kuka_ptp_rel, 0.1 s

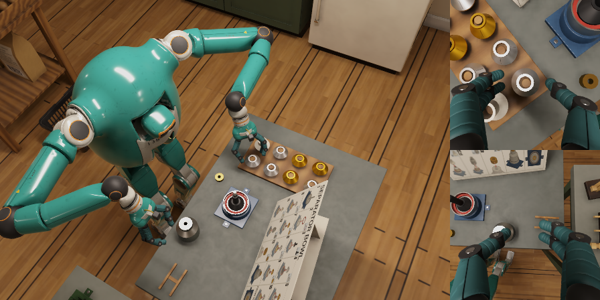R joints 54 87 -31 133 -103 75 -42, 433 -267 200, 47 13 -87, 26 -97 -1, 46, tips 0 -32 145, 12 31 146, -12 31 147. L joints 59 70 -60 134 -129 71 -40, 419 181 65, 43 -16 -89, -48 -87 -7, 68, tips 0 43 146, 12 -42 147, -12 -42 147. Torso joints 473. Base. Camera 950 -455 1397, -40 37 -84, 76 65 -7

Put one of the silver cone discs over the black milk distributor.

R: GRIP(46.0)
L: PTP_REL {A1 -0.02, A2 -0.04, A3 -0.03, A4 -0.21, A5 -0.01, A6 -0.13, A7 -0.14}
L: GRIP(67.7)
